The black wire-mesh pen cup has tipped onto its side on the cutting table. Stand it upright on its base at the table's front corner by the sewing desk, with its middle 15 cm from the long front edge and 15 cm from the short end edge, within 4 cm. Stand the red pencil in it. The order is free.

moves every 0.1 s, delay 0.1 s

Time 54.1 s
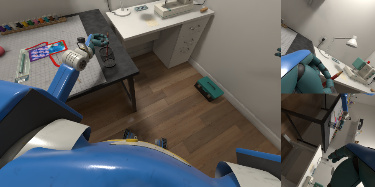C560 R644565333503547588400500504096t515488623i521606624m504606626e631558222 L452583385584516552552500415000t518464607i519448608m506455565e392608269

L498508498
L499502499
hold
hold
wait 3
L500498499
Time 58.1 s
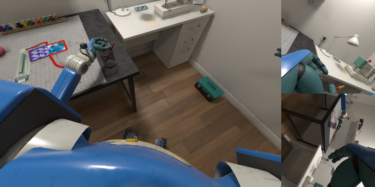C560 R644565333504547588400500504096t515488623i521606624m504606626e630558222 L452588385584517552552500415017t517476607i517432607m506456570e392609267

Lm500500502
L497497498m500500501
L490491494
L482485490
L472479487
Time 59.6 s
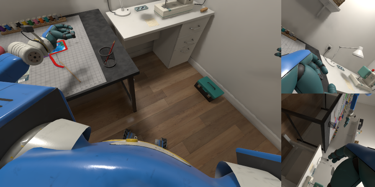C560 R644565333503547588400500504096t515488623i521606624m504606626e631558222 L415569380584517552552500415017t517475607i517431608m506456574e364567255

hold
hold
hold
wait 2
L500499498
hold
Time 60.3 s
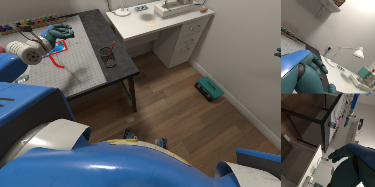C560 R644565333504547588400500504096t515488623i521606624m504606626e631558222 L414568380584516552552500415017t517475607i517431608m506456574e363565255

L500499499
hold
hold
hold
hold
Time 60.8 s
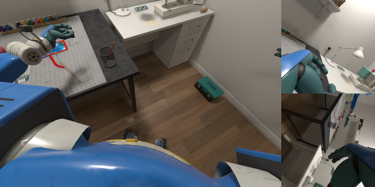C560 R644565333504547588400500504096t515488623i521606624m504606626e631558222 L414569380584516552552500415017t517475607i517431608m506456574e363566255

hold
hold
hold
hold
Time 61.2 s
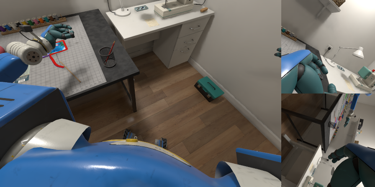C560 R644565333504547588400500504096t515488623i521606624m504606626e631558222 L414569380584516552552500415017t517475607i517431608m506456574e363566255

hold
hold
hold
hold
hold
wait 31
done
